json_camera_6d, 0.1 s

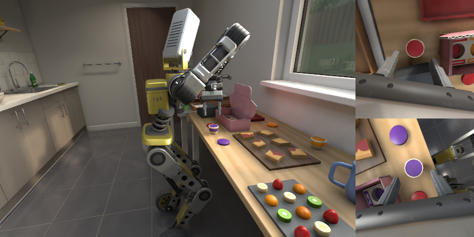R 190 -28 961, 3 100 -9, -100 4 5, 66. L 312 -140 1249, 25 93 28, -20 33 -92, 66. Base. Camera 405, -5 -94 -33
{"right": {"position": [0.190, -0.028, 0.961], "rotation": [-0.049, -0.084, -0.995, -0.998, 0.037, 0.046], "gripper": 0.066}, "left": {"position": [0.312, -0.140, 1.249], "rotation": [0.945, -0.177, -0.274, -0.204, 0.334, -0.920], "gripper": 0.066}, "base": [0.000, 0.000, 0.000]}

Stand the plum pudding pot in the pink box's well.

{"right": {"position": [0.192, -0.016, 0.960], "rotation": [-0.047, -0.083, -0.995, -0.998, 0.037, 0.044], "gripper": 0.066}, "left": {"position": [0.312, -0.140, 1.249], "rotation": [0.946, -0.177, -0.273, -0.203, 0.334, -0.921], "gripper": 0.066}, "base": [0.000, 0.000, 0.000]}
